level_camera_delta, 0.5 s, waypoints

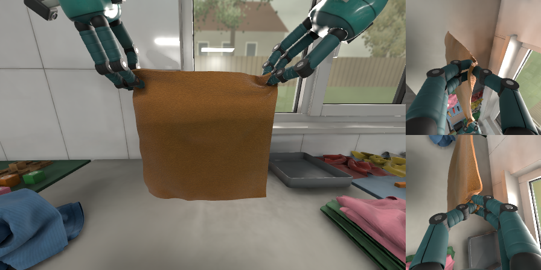R 132 -37 276, -58 71 40, 0 -50 87, 0, tips 0 -3 141, 12 5 144, -12 7 145. L -130 -35 277, 17 85 50, 0 -50 86, 0, tips 0 6 142, 12 -9 145, -12 -9 145. Base. Head 0 15. Camera 1081, 0 26 97, 100 0 0

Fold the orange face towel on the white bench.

R500514477493500500500t500516490i500488494m500484492 L500514477493500500500t500483490i500515493m500516493 B500500500 E501500
